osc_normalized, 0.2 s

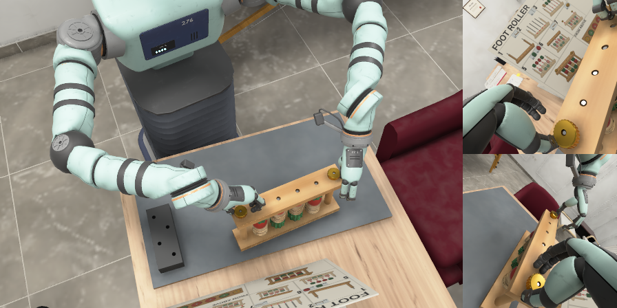R 624 -51 168, 0 0 -100, 23 97 1, 34, tips 11 15 105, 18 62 106, 4 63 105. L 678 176 167, 0 0 -100, -89 46 0, 35, tips 12 -15 105, 18 -62 105, 3 -62 105. Camera 990 -202 1077, -47 18 -86, 43 90 -5

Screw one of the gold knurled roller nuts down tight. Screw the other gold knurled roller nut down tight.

[0.000, 0.000, 0.000, 0.000, 0.000, 0.000, 0.24, 0.008, 0.009, 0.001, 0.000, 0.000, 0.000, 0.000, 0.000, 0.000, 0.001, 0.002, 0.000, 0.000, 0.000, 0.000, 0.17, 0.000, -0.009, -0.001, 0.000, 0.000, 0.000, 0.000, 0.000, 0.000]
